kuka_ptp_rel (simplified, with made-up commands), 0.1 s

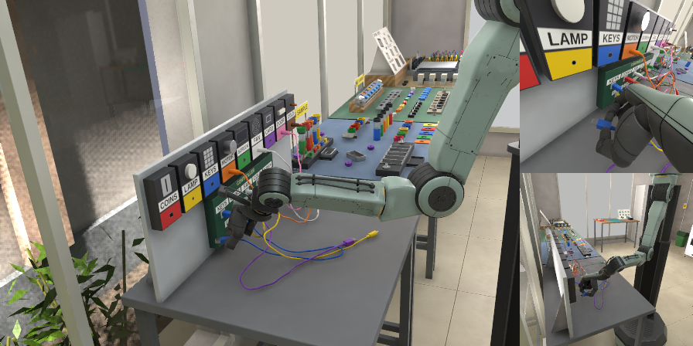R joints 17 13 89 -38 -77 100, 614 -293 947, 45 -14 -88, -30 -95 -1, 3, tips 23 39 128, 25 69 131, 8 54 75, -14 52 67. Torso joints 778. Base. Camera 825 767 1550, -26 -89 -36, -95 31 -8

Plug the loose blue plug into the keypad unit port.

PTP_REL {A1 0.08, A2 1.38, A3 1.48, A4 -1.70, A5 -5.37, A6 1.49}
GRIP(0.0)
SET_thumb({thumb_x 0.9, thumb_y 2.0, thumb_z -0.9})
SET_index({index_x 0.6, index_y -2.0, index_z -1.0})
